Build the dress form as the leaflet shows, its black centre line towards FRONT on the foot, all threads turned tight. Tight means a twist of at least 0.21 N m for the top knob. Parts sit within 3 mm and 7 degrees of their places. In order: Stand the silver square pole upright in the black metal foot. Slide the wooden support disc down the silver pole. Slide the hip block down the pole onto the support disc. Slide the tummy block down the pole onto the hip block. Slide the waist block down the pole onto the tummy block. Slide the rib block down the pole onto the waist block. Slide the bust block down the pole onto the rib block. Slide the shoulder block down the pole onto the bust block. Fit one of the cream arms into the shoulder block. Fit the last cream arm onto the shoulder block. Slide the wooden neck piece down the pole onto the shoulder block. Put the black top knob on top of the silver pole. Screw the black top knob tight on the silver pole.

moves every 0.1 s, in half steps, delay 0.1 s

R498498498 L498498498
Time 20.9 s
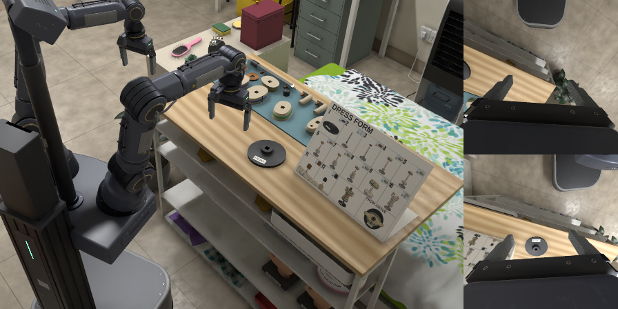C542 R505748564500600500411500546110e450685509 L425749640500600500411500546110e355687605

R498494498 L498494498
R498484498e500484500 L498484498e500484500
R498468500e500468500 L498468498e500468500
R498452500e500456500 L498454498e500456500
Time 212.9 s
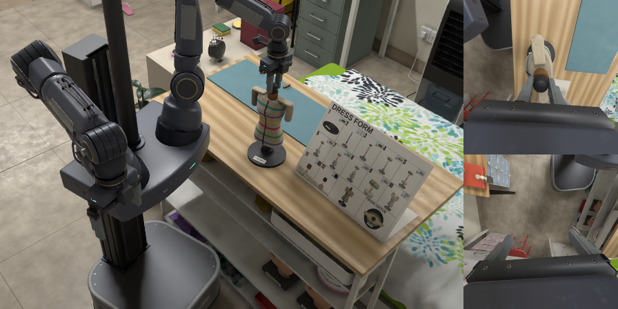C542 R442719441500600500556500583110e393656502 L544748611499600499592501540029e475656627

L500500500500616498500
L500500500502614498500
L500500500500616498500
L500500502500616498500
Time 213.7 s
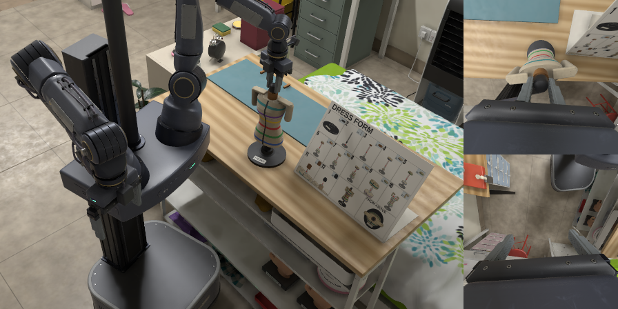C542 R442719441500600500556500583110e393656502 L544748611499600500543501410029e475656629

L500500502500570500500
L500500500
hold
hold
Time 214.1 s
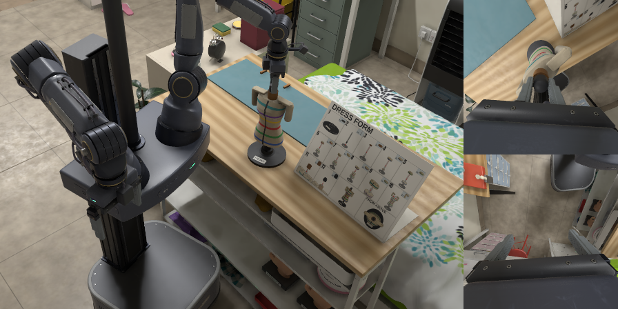C542 R442719441500600500556500583110e393656502 L544748611500600500503500400029e475656629

hold
L498500502500500500512
hold
hold
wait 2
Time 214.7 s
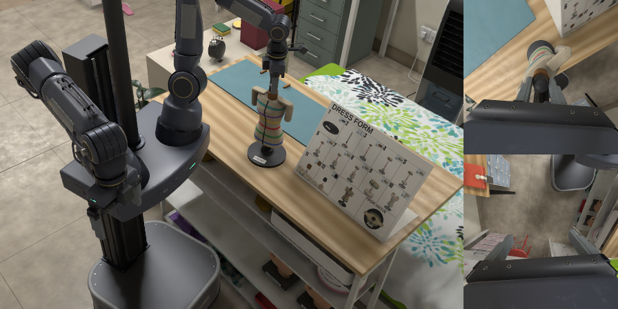C542 R442719441500600500556500583110e393656502 L544748611500600500503500400041e475656629

hold
L500498500500484500500
L500498500500442498500
L498500500500404498500
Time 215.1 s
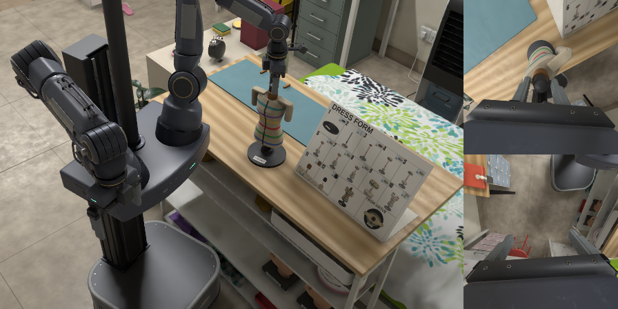C542 R442719441500600500556500583110e393656502 L544748611500600500519500402041e475656629

L498500500500384500500
L498500500498384500500
L500498502500384500500
L498498502500382500500
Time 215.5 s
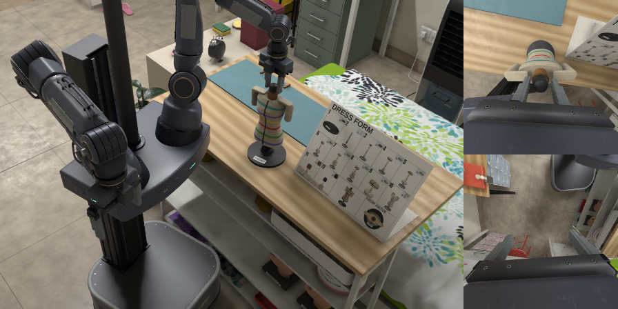C542 R442719441500600500556500583110e393656502 L544748611500600500584500446041e475656629

L498498500500382500500
L498500500500384500500
L498500500500382500500
L500500500500384500500
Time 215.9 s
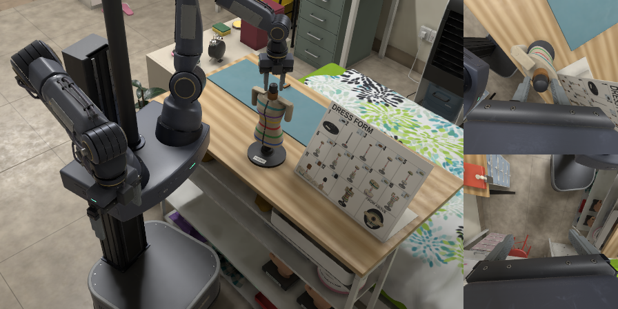C542 R442719441500600500556500583110e393656502 L544748611500600500594500534041e475656628

L500500500500384500500e498496488
L498500502498382500500
L498498502498384500500
L498498500500386500500
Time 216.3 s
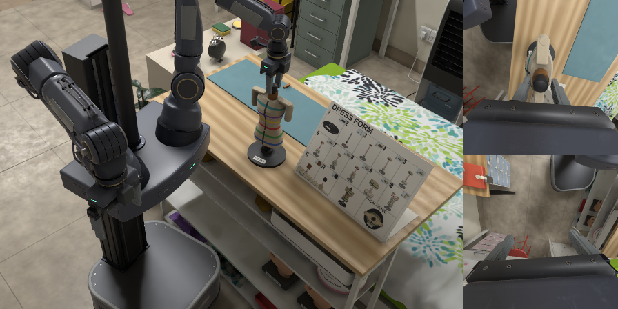C542 R442719441500600500556500583110e393657502 L544748611500600500548501588041e475655626

L500500500500384500500
L498500500500384500500
L498498500500384500500
L498498502500384500500
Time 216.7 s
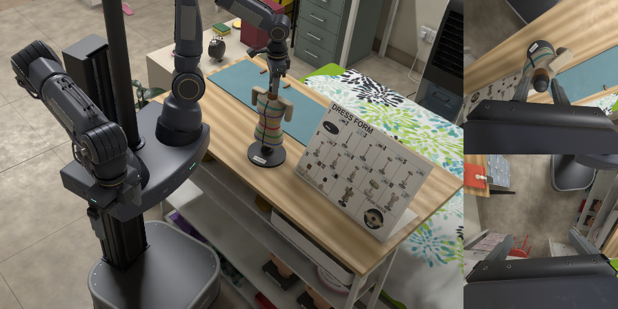C542 R442719441500600500556500583110e393656502 L544748611500600500460500591041e475655625

L500500502500382500500
L500500502500384500500
L500500500500384498500
L498498500500384498500
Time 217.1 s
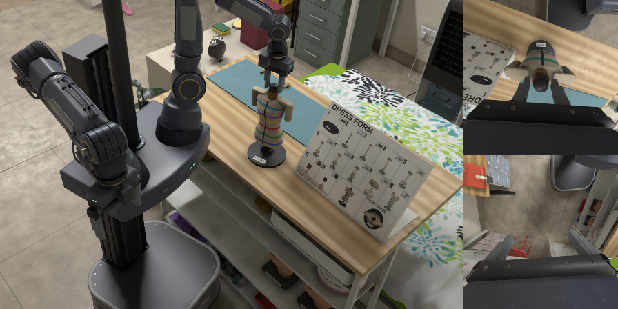C542 R442719441500600500556500583110e393656502 L544748611500600500405500532041e475655624

L498498500500384500500
L498500500500384500500
L498500502500384500500
L498500502500382500500
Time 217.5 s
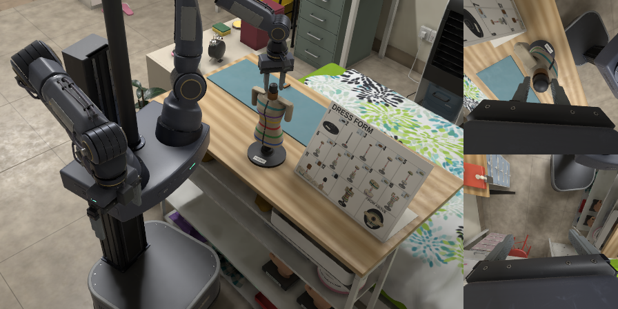C542 R442719441500600500556500583110e393656502 L544748611500600501407500463041e475655623

L498498500500384500500
L500500500500402498500
L500500500500442498500
hold
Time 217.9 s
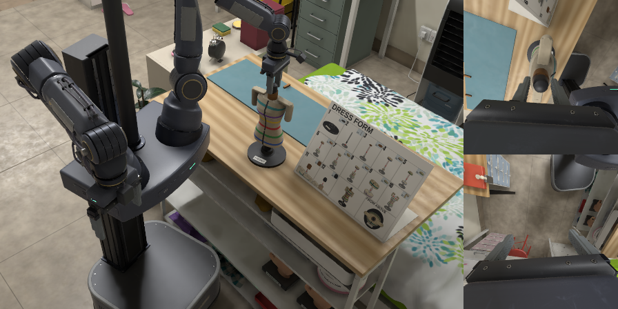C542 R442719441500600500556500583110e393656502 L544748611500600500450500414041e475655623

L498498502500498500500
L498498502500500500460
hold
L498500500
hold
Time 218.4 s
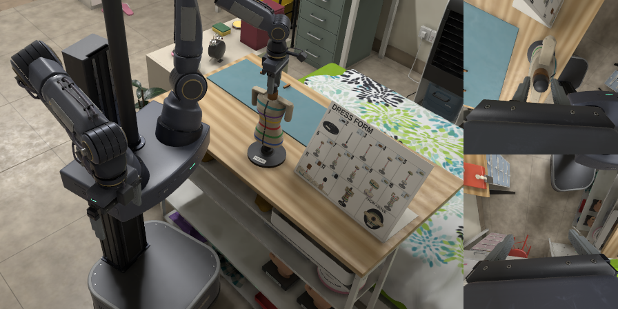C542 R442719441500600500556500583110e393656502 L544748611500600500450500413030e474655623

hold
hold
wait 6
L498500502500546500500
L498500502500590500500
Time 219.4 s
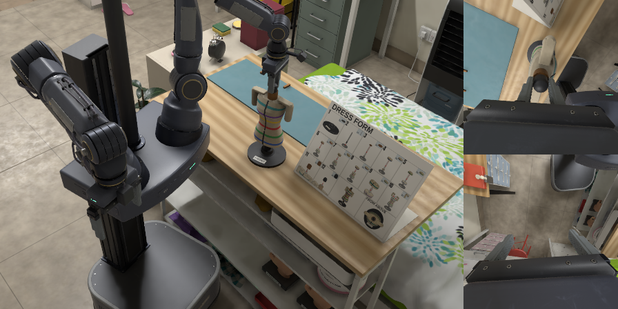C542 R442719441500600500556500583110e393656502 L544748611500600500448500415029e474655623

L498500500500612500500
L498500500500614500500
L500500502500616500500
L500500502500614500500
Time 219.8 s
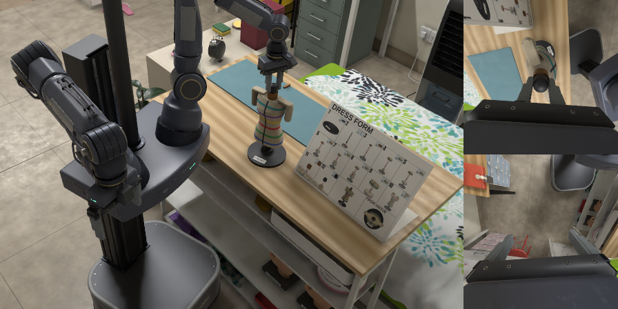C542 R442719441500600500556500583110e393656502 L544748611500600500403500477029e474655624

L498500502500616500500
L498500500502618500500
L498500500502616500500e502498498
L500500502502616500500
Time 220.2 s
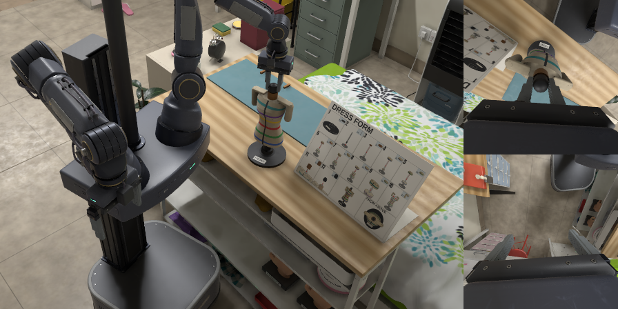C542 R442719441500600500556500583110e393656502 L544748611500600500417500555029e474655625

L498500502500616500500
L498500502500616500500
L498500500500616500500
L500500500502616500500
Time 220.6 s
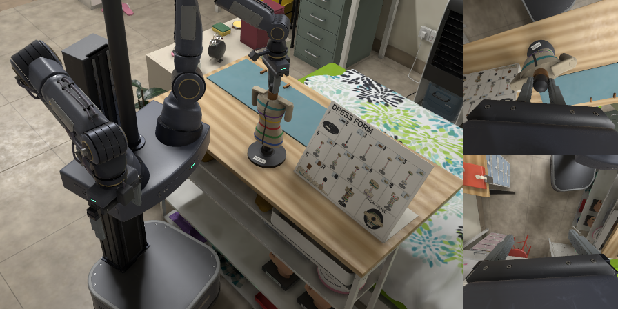C542 R442719441500600500556500583110e393656502 L544748611500600499483501598029e474655625

L500500500502616500500
L498500502500618500500
L498500502500614500500
L498500502502616500500
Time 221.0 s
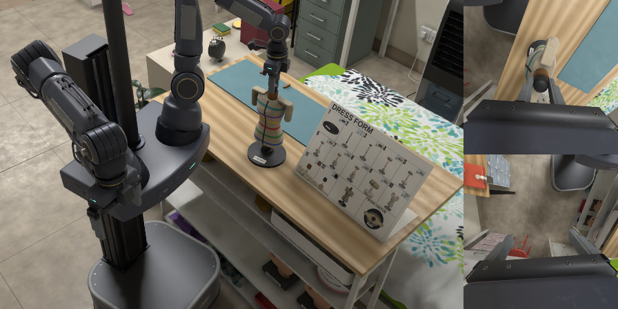C542 R442719441500600500556500583110e393656502 L544748611500600499561501580029e475655627

L500500500502616500500
L500500502502616500500
L498500502500614500500
L498500502500616498500
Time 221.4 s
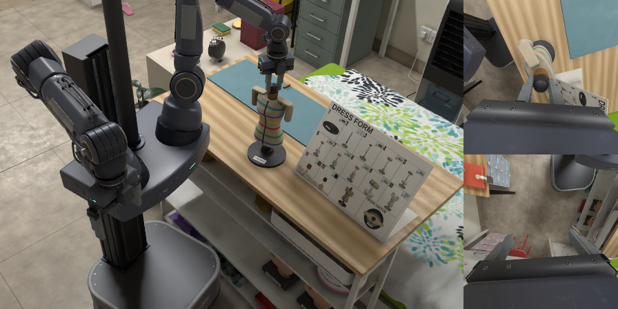C542 R442719441500600500556500583110e393656502 L544748611499600500599501510029e475656628

L498500500500616498500
L500500500500618500500
L500500500500618500500
L498500502500616500500
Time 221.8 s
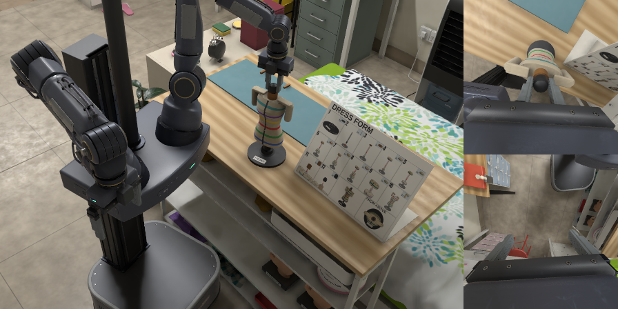C542 R442719441500600500556500583110e393656502 L544748611499600500575501434029e476656629

L498500502500614498500
L498500502500610500500
L500500500500570500500
hold
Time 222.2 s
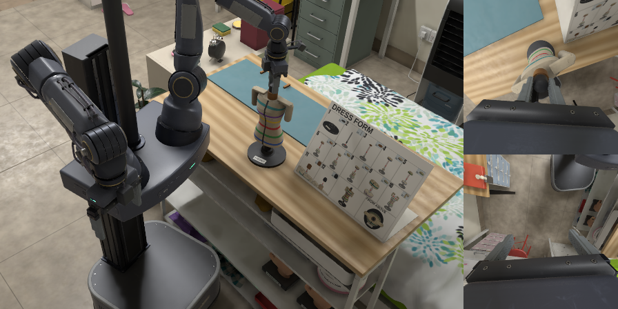C542 R442719441500600500556500583110e393656502 L544748611500600500509500400029e475656629

L498500500500506500500
hold
hold
L498500502500500500512
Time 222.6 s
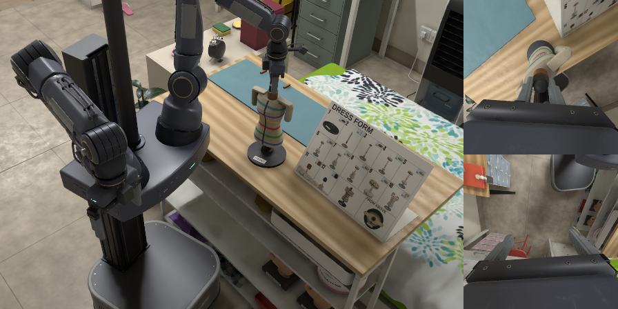C542 R442719441500600500556500583110e393656502 L544748611500600500503500400029e475656629

hold
hold
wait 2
L500500500
L500500500500492500500
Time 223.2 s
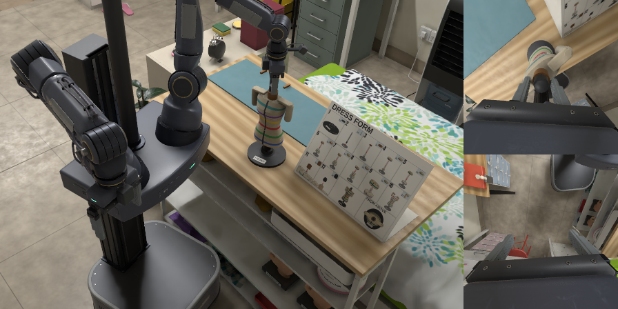C542 R442719441500600500556500583110e393656502 L544749612500600500503500400041e475656629

L500498500500454500500
L498498500500412500500
L498500500500388500500
L498500500500384500500
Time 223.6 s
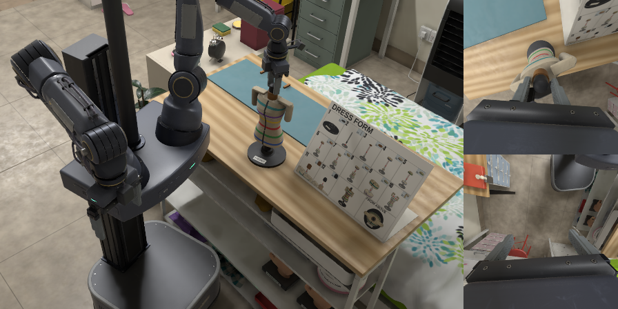C542 R442719441500600500556500583110e393656502 L544749611500600500551501414041e475656629

L498500500500382500500
L498500502500384500500
L500500502500382498500
L500498500500380498500
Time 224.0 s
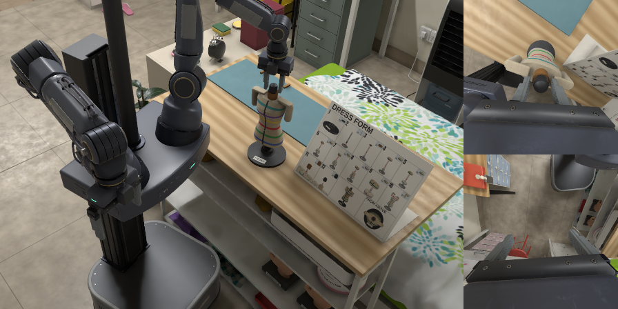C542 R442719441500600500556500583110e393656502 L544749611500600500599500489041e475656628

L498498500500380500500
L498498500498382500500e500498488
L500500502498384500500
L500500502500382500500
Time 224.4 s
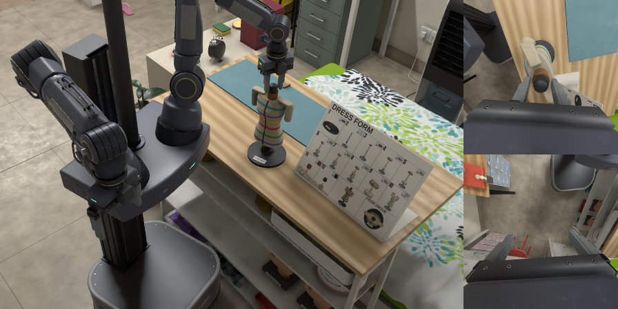C542 R442719441500600500556500583110e393656502 L544749612500600500575500566041e475656626

L498500500500382500500
L498500500500382500500
L498498500500382500500
L500498500500380500500
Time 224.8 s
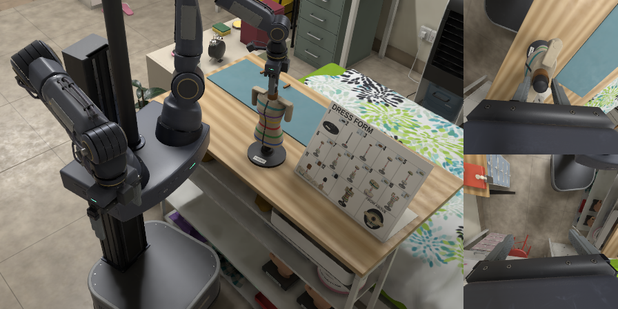C542 R442719441500600500556500583110e393656502 L544749611500600500513500599041e475655626

L498498502500380500500
L498500502500382500500
L498500502500384500500
L500500500498382498500
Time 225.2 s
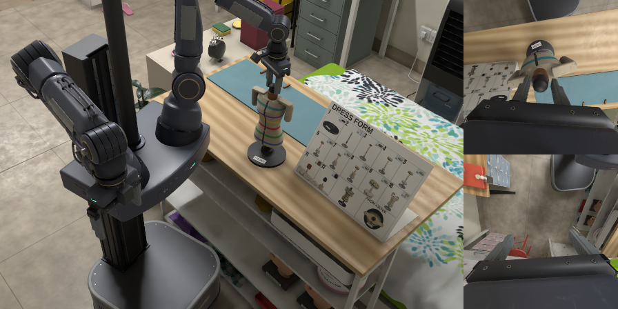C542 R442719441500600500556500583110e393656502 L544749612500600501435499576041e475655625

L500500500500382498500
L498498500500388500500
L498498500500430500500
L498500500500472500500
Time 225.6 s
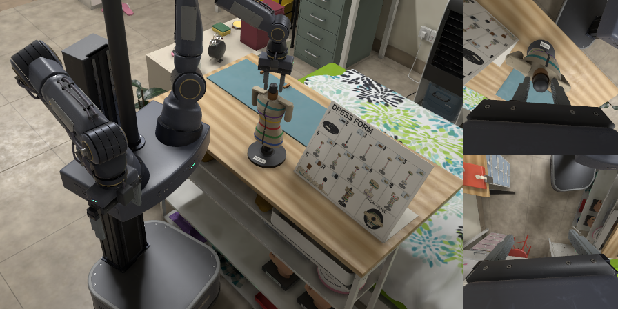C542 R442719441500600500556500583110e393656502 L544749611500600500401500516041e475655624

L498500500
L498500502500500500460
hold
hold
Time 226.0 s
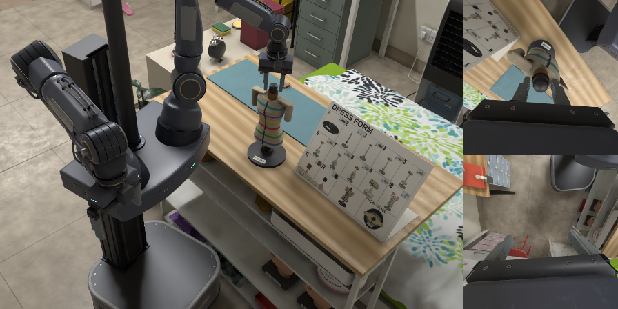C542 R442719441500600500556500583110e393656502 L544749612500600501401500513038e475655624

hold
hold
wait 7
L500500500500546500500
L500500500500592500500
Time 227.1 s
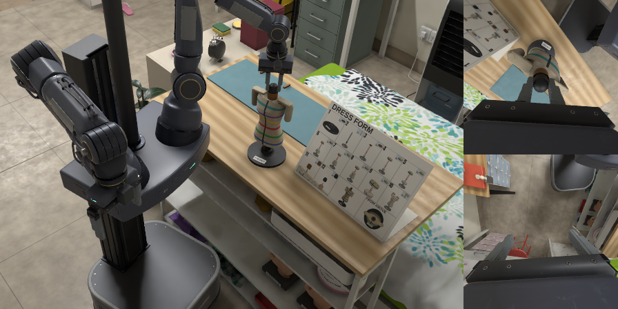C542 R442719441500600500556500583110e393656502 L544749612500600501401500515029e475655624

L498500500500616500500
L498500500498616500500
L498500500500616500500
L498500500500618500500
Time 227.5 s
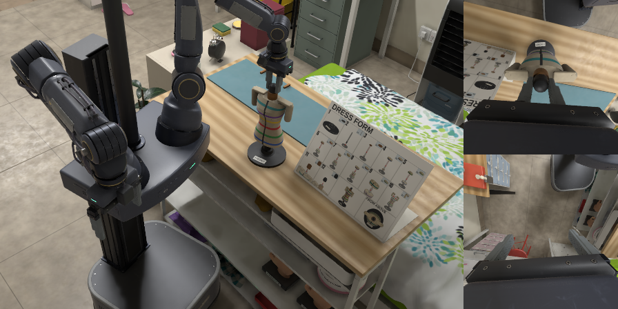C542 R442719441500600500556500583110e393656502 L544749611500600500442500581029e475655626

L498500500500616500500
L498500500500618500500
L498500502500620500500
L498500502500620500500
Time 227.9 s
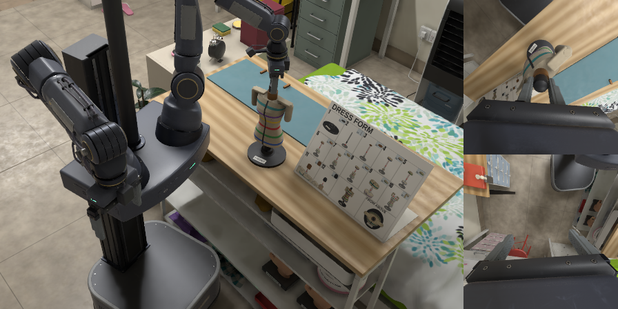C542 R442719441500600500556500583110e393656502 L544749611500600500520500598029e475656627

L500500502500618500500
L500500500502612500500
L498500500500500500500
hold
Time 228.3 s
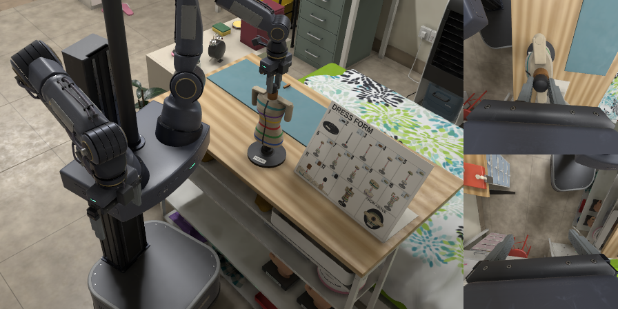C542 R442719441500600500556500583110e393656502 L544749611500600500582500558029e475656627

L498500502
hold
hold
L498500502500502500500
L498500502500518500500
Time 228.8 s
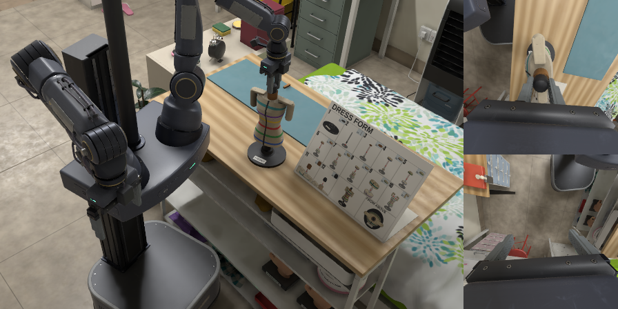C542 R442719441500600500556500583110e393656502 L544749611500600499567500574029e475656627

L498500500500536500500
L500500500500548500500
L500500500500552500500
L498500502500550500500
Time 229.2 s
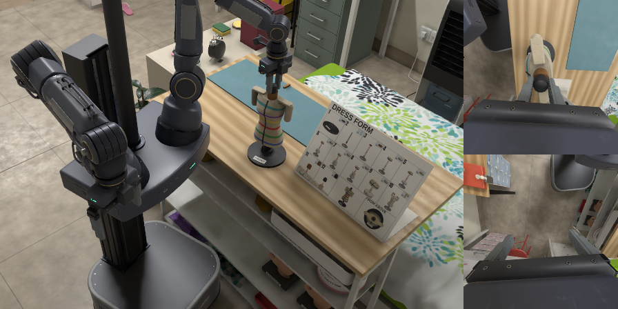C542 R442719441500600500556500583110e393656502 L544749611500600499583500556029e475656628

L498500502500548500500
L498500502500538500500
L498500502500526500500
L498500502500520500500
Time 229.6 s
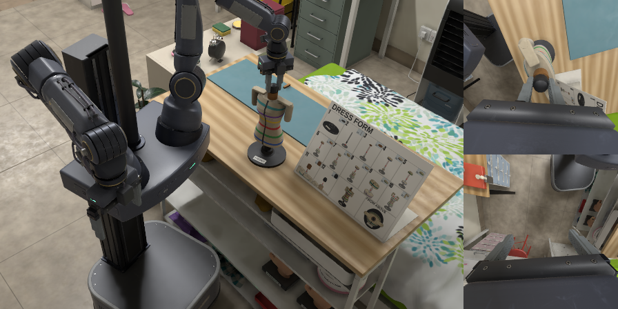C542 R442719441500600500556500583110e393656502 L544749611500600499596500528029e475656628

L498500500500518500500
L498500500500518500500
L498500500500518500500
L498500502500512500500
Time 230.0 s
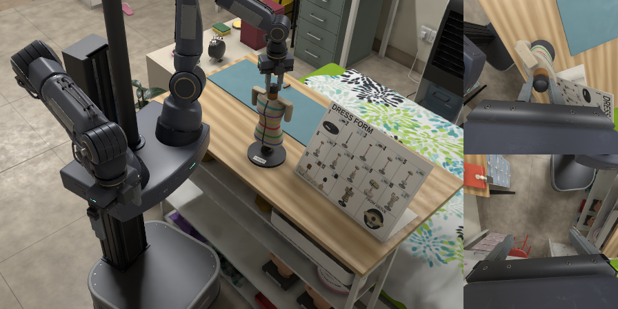C542 R442719441500600500556500583110e393656502 L544749611500600499598500519029e475656628

hold
hold
L500500500500496500500
L500500500500492500500
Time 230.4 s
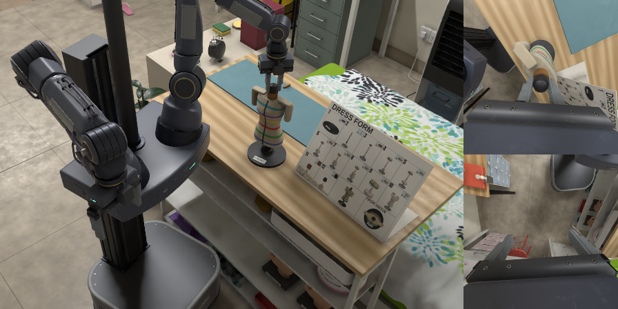C542 R442719441500600500556500583110e393656502 L544749611500600499599500516029e475656628

L500500502500488500500
L498500502500486500500
L498500502500490500500
L498500500500496500531
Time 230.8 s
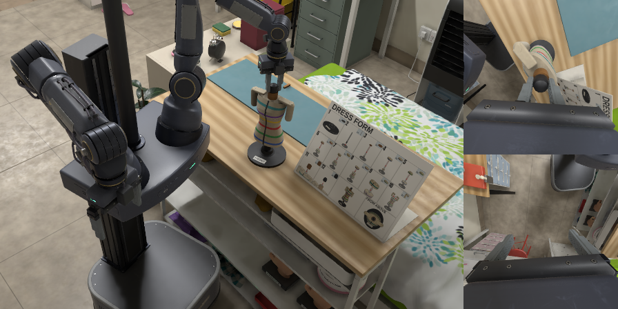C542 R442719441500600500556500583110e393656502 L544749611500600499597500524029e475656628

hold
hold
hold
hold
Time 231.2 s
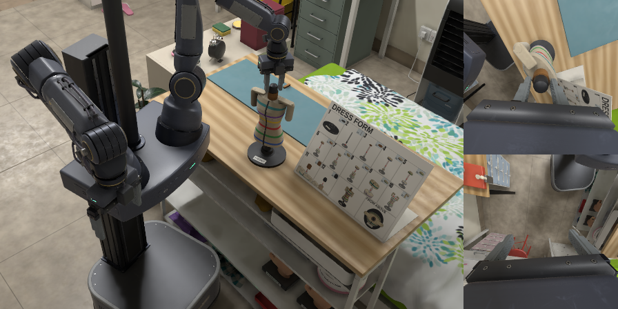C542 R442719441500600500556500583110e393656502 L544749611500600499597500524059e475656628

hold
L498496502
L498482502
L498464500
